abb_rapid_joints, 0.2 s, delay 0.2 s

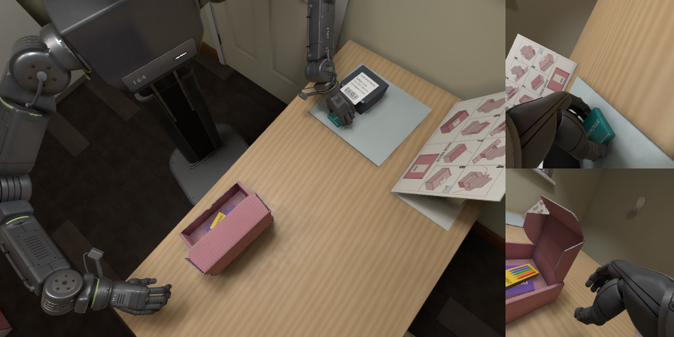R joints 20 59 -24 90 104 -49 -38, 523 -305 950, 6 37 -93, 78 56 28, 36, tips 13 15 105, 17 64 105, 3 63 105, -10 64 102, -23 66 92. L joints -8 78 -39 110 3 -41 68, 374 429 805, 0 26 -97, -100 -1 0, 51, tips 13 -8 105, 18 -71 105, 3 -71 105, -11 -67 102, -23 -67 92. Torso joints 793. Base. Camera 665 -51 1669, -34 14 -93, 57 82 -8
T_ROB_R: MoveAbsJ [19.9,59.4,-24.3,89.5,104.3,-49.1,-37.9], vmax, fine, tool0;
T_ROB_R: g_MoveTo 36.0;
T_ROB_R: Set_thumb [12.7,14.9,104.7];
T_ROB_R: Set_index [17.2,63.8,105.3];
T_ROB_R: Set_middle [2.9,63.3,105.4];
T_ROB_R: Set_ring [-10.2,64.1,101.9];
T_ROB_R: Set_little [-23.3,65.7,91.7];
T_ROB_L: MoveAbsJ [-8.1,77.5,-38.9,110.4,3.3,-41.2,68.3], vmax, fine, tool0;
T_ROB_L: g_MoveTo 50.8;
T_ROB_L: Set_thumb [13.1,-7.7,104.5];
T_ROB_L: Set_index [17.5,-70.8,105.4];
T_ROB_L: Set_middle [3.0,-71.2,105.2];
T_ROB_L: Set_ring [-10.6,-67.2,102.1];
T_ROB_L: Set_little [-22.8,-66.9,91.7];
Set_torso [793.0];
Set_base [0.0,0.0,0.0];

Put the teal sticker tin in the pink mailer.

T_ROB_R: g_MoveTo 36.1;
T_ROB_R: Set_thumb [13.4,15.6,104.5];
T_ROB_R: Set_index [17.2,63.9,105.3];
T_ROB_R: Set_ring [-10.2,64.2,101.9];
T_ROB_R: Set_little [-23.2,66.2,91.9];
T_ROB_L: MoveAbsJ [-6.6,87.5,-35.8,121.2,10.5,-43.2,68.0], vmax, fine, tool0;
T_ROB_L: g_MoveTo 36.3;
T_ROB_L: Set_thumb [13.8,-28.7,101.5];
T_ROB_L: Set_index [17.3,-57.4,104.3];
T_ROB_L: Set_middle [3.3,-63.7,104.2];
T_ROB_L: Set_ring [-10.4,-63.8,101.9];
T_ROB_L: Set_little [-22.8,-66.7,91.7];
Set_base [0.0,-0.1,0.0];
